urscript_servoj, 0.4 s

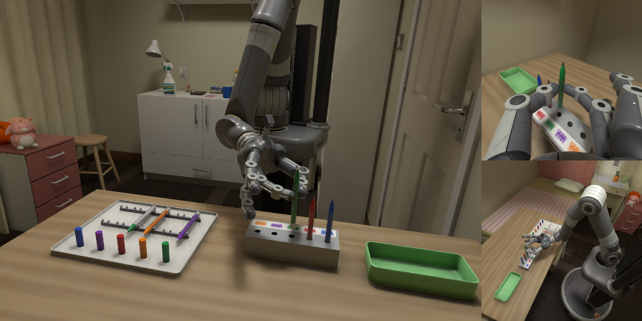R joints -32 29 -27 140 105 90 -98, 554 255 145, 58 78 -24, 80 -60 1, 6, tips 0 -17 175, 30 95 176, 0 13 177, -30 95 176. Torso joints 628. Camera 1128 423 406, -85 -42 -32, -45 89 2
servoj([-0.5592, 0.4989, -0.4645, 2.4518, 1.8351, 1.5746, -1.7150])
rq_move(245)
set_thumb([0.000, -0.017, 0.175])
set_index([0.030, 0.095, 0.176])
set_middle([0.000, 0.013, 0.177])
set_ring([-0.030, 0.095, 0.176])
set_torso([0.628])

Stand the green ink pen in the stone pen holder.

servoj([-0.5524, 0.5350, -0.4535, 2.4480, 1.8406, 1.5974, -1.7457])
rq_move(255)
set_thumb([0.000, -0.006, 0.171])
set_middle([0.000, -0.003, 0.171])
set_ring([-0.030, 0.094, 0.176])
